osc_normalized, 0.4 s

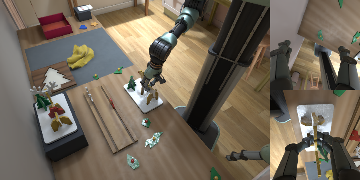R 259 -260 92, 7 -13 -99, 92 -37 11, 0, tips 0 -9 144, 12 8 145, -12 8 147. L 469 220 247, 0 0 -100, 0 -100 0, 126, tips 0 75 145, 12 -74 147, -12 -74 147. Base. Camera 778 23 762, -53 -37 -76, -58 81 0

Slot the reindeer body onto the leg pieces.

[0.002, -0.005, 0.003, 0.000, 0.000, 0.000, 1.00, 0.000, 0.000, 0.000, 0.000, 0.000, 0.000, 0.000, 0.000, 0.000, 0.003, -0.002, -0.001, 0.000, 0.000, 0.000, -1.00, 0.000, 0.000, 0.000, 0.000, 0.000, 0.000, 0.000, 0.000, 0.000, 0.000, 0.000, 0.000]
